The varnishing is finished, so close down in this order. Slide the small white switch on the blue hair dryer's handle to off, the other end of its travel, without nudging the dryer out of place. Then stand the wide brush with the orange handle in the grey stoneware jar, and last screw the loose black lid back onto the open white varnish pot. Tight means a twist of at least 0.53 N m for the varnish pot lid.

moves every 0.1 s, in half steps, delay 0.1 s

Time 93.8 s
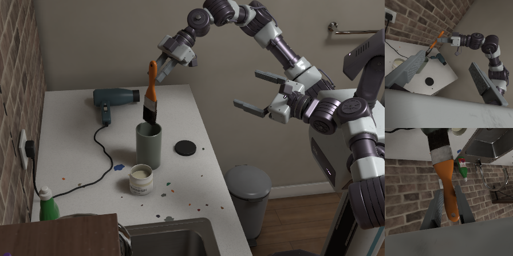C537 R478675543442560445568500427027e564652621 L545656511420507560553461575104e605657408

hold
hold
R503520499
R503542499
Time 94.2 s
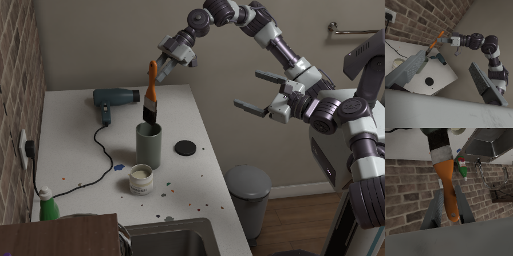C537 R478675543442559445569500427027e564652622 L545656511420507560553461575104e605657408

R503568502
R505578503e489538524
R507590504499500502500e492544528
R508590503498498503500
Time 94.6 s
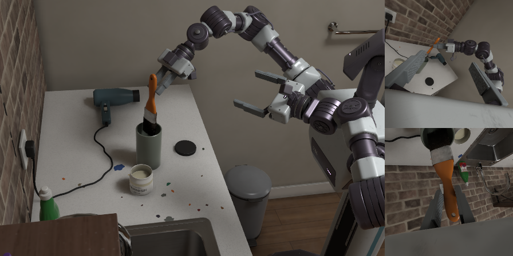C537 R478689543441559445568500427027e562658626 L545656511420507560553461575104e605657408

R508588505498498503500
R508578505495498504500
R508566505495500504500
R508560505495500504500
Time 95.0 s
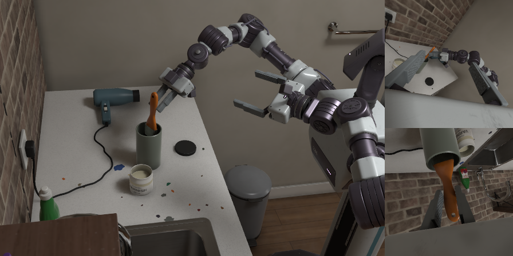C537 R479706544440557443569500428027e561668632 L545656511420507560553461575104e605657408

R508548503497500505500
R508542503e500526512
R506532502498498503500e500518507
R505524503498500503513
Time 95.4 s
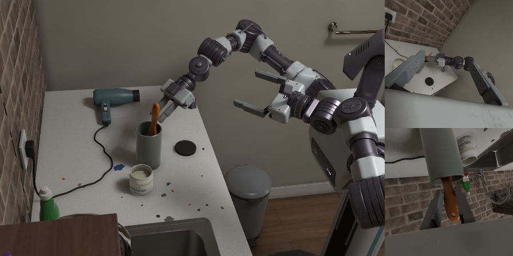C537 R480715545439554442569500428027e561675636 L545656511420507560553461575104e605657408

R504514500499500502500
hold
hold
hold
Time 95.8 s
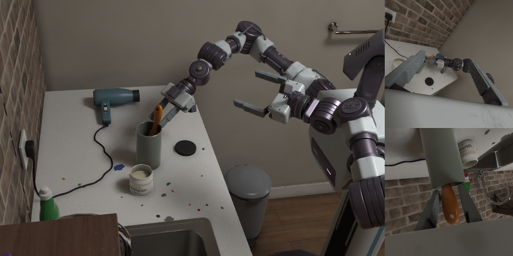C537 R480718545438553441569500428040e562677637 L545656511420507560553461575104e605657408

hold
R516486512 L488514500497496501492
R530474527502498501500 L472530499494494501500
R540468538516490505500 L453550499492490502500
R542472539532480509500 L442562498490486501500
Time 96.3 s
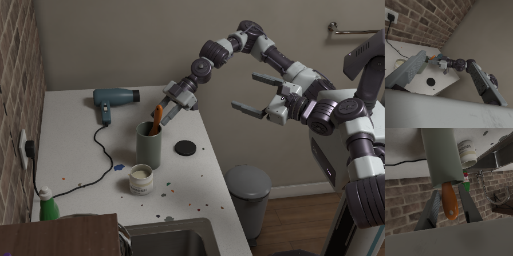C537 R482716547439553441569501428040e564677639 L543659510419508558552463577098e603658409

R539480535545470512500 L428578497487482501500
R537488535552464512540 L419588496487482501500
R536498537555458514540e509458489 L418598495484480502500
R535508539556456512540e508460488 L419604496484480502500
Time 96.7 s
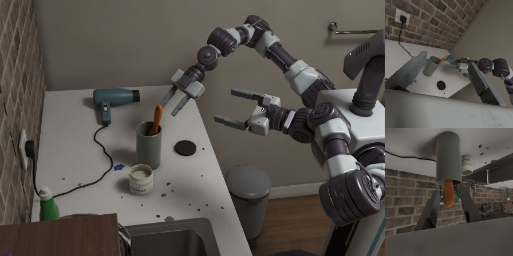C537 R490712555444563446580523444041e568672641 L529673510414512549544469585096e591662415

R528524537553454510540e501468484 L429606500484480502500
R522536533551452509536 L432612499484480499500
R513544525550448508500 L439614499484480499500e438556555
R507548519548448507500 L445618500484480499500
